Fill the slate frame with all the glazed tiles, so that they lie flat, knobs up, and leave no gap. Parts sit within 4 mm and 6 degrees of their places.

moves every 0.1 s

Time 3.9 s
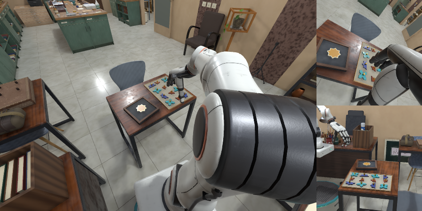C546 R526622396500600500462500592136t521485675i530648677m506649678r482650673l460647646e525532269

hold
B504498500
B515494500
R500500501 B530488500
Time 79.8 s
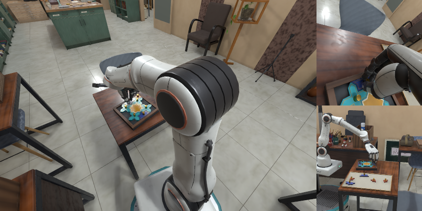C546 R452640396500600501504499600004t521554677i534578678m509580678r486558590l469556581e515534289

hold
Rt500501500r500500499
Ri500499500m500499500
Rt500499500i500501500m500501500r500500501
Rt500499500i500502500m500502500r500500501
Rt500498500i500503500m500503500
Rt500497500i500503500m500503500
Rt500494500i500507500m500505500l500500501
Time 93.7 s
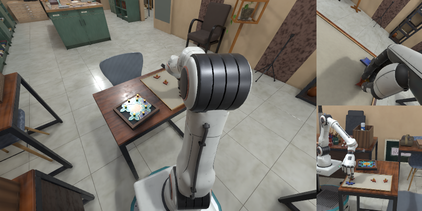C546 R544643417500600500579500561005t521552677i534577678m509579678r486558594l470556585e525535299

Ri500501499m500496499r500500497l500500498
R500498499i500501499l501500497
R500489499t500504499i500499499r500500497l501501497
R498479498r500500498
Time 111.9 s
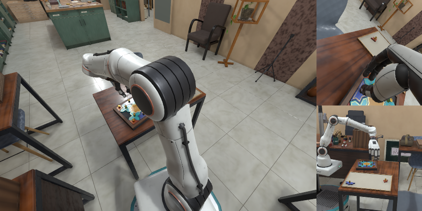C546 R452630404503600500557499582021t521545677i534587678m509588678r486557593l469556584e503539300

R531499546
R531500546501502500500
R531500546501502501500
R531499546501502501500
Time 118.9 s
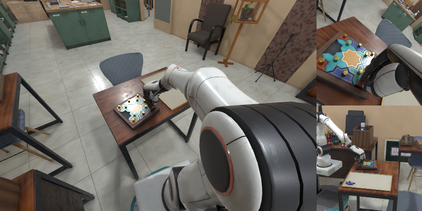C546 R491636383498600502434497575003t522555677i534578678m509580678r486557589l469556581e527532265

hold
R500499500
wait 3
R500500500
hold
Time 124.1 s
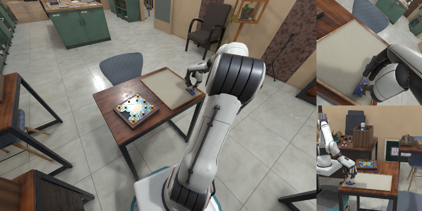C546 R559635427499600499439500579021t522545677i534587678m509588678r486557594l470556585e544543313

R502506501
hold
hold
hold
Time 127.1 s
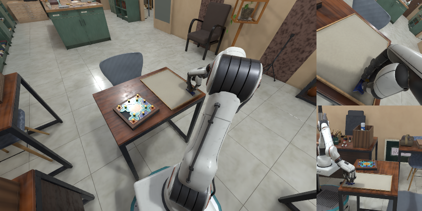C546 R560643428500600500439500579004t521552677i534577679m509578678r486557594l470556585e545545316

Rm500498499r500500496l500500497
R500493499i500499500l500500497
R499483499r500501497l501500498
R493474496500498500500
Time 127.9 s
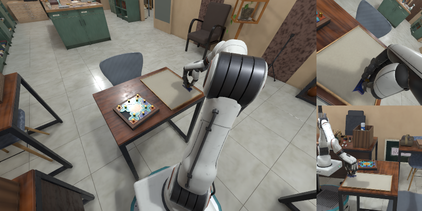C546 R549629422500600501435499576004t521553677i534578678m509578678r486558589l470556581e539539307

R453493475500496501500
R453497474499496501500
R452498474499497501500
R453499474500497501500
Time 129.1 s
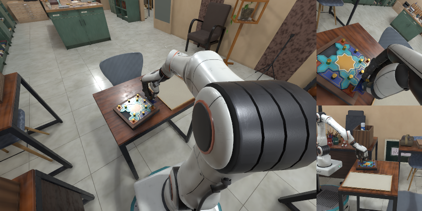C546 R487627389500600501423499564004t521553677i534578678m509578678r486558589l470556581e527532273

R453499474500496501500
R453500475500496501500
R452500474500496502500
R455503475500496502500
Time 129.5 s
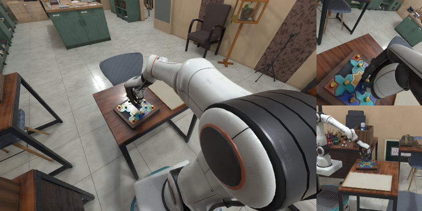C546 R467628378499600501420499560004t521553677i534578678m509578678r486558589l470556581e529532268

R458506477500496502500
R469511483500497502500
R483517491500497502500
R494517497
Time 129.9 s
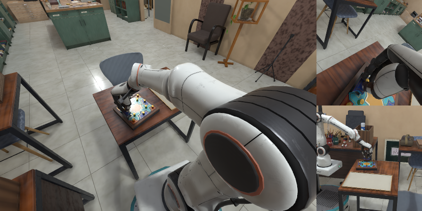C546 R453633370499600502417498555004t521553677i534578678m509578678r486558589l470556581e529532270

R500511500500499501500
R501504500
hold
hold
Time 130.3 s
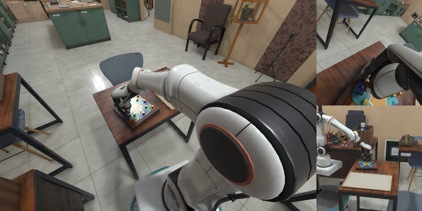C546 R453636370498600502416497555004t521553677i534578678m509578678r486558589l470556581e528532271

hold
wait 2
R502500501
hold
hold
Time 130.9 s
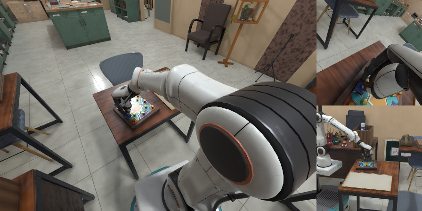C546 R453636370498600502416497555004t521553677i534578678m509578678r486558589l470556581e528532271

hold
R501500501499501501500
R501502501498503502500
R501503501
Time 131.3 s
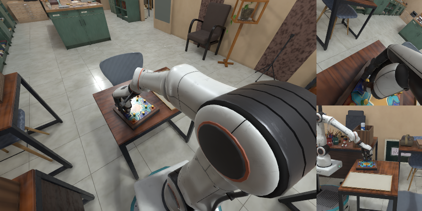C546 R453637370496600500418497557004t521553677i534578678m509578678r486558589l470556581e528532272

R501504501
R501505501
R501506500
R501505499
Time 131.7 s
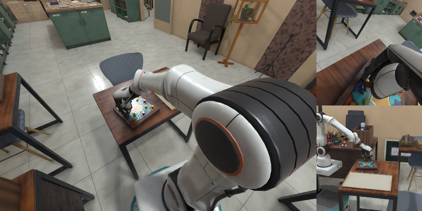C546 R453639371496600500418497557004t521553677i534578678m509578678r486558589l470556581e527532273

hold
R500500500
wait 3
Rt500501500m500499500
Rt500499500i500499500m500499500
Ri500501500m500501500
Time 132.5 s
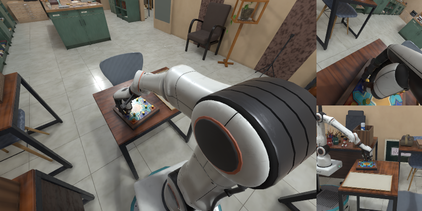C546 R453640371496600500418497557004t521552677i534578679m509578678r486558589l470556581e527532273

Rt500498500i500502500m500502500
Rt500498500i500503500m500503500
Rt500497500i500504500m500504500
Rt500494500i500508500m500508500r500500502l500500501
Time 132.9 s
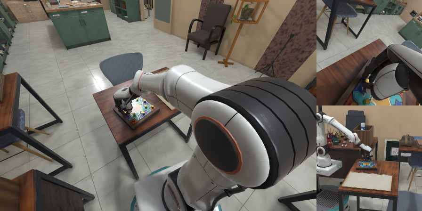C546 R453640371496600500418497557011t521550677i534582678m509581678r486558589l470556581e527532273

Rt500495500r500500503l500500502
Ri500504500l500500503
Rr500499502
Rr500499502
hold
R501495499
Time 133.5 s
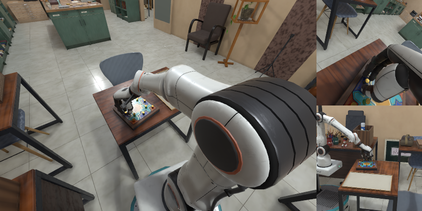C546 R453640371496600500418497557021t521545677i534587678m509587678r486557593l470556584e527532273

R501486499
R502474500
R503463501
R509455504
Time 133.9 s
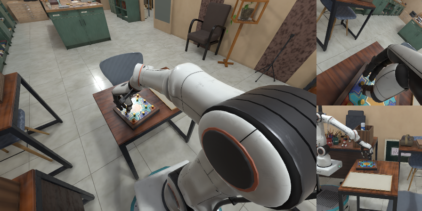C546 R454630371496600500418496557021t521545677i534587678m509587678r486557594l470556584e529532269

R518452508
R526454512
R531460515
R534467517
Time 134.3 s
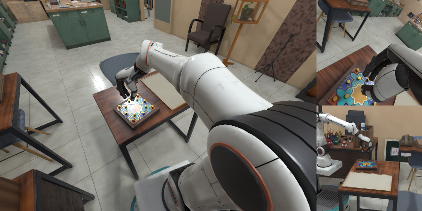C546 R463610375495600501418496557021t521545677i534587678m509587678r486557594l470556584e530532264

R535474518
R531481516
R524488512
R516493507
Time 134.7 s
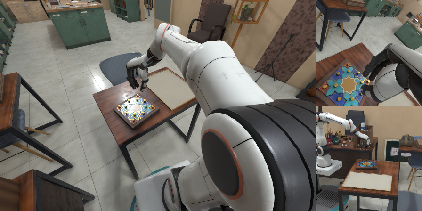C546 R476602382495600500418496557021t521545677i534587678m509587678r486557594l470556584e528532266

hold
hold
R500500500
hold
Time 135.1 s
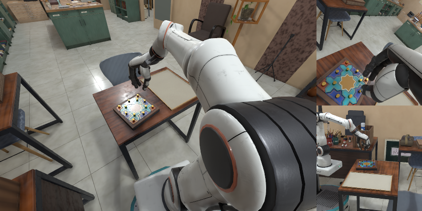C546 R478601383496600500418497557021t521545677i534587678m509587678r486557594l470556584e528532267

hold
hold
hold
hold
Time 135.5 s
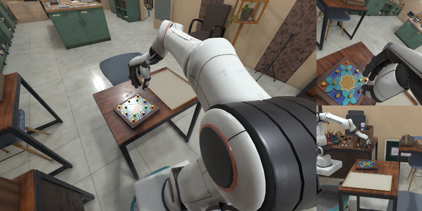C546 R478601383496600500418497557021t521545677i534587678m509587678r486557594l470556584e528532267

hold
hold
hold
hold
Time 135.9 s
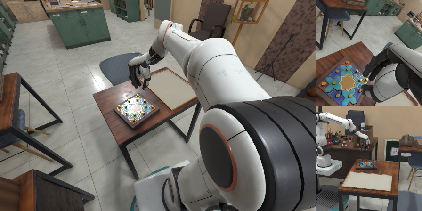C546 R478601383496600500418497557021t521545677i534587678m509587678r486557594l470556584e528532267

done
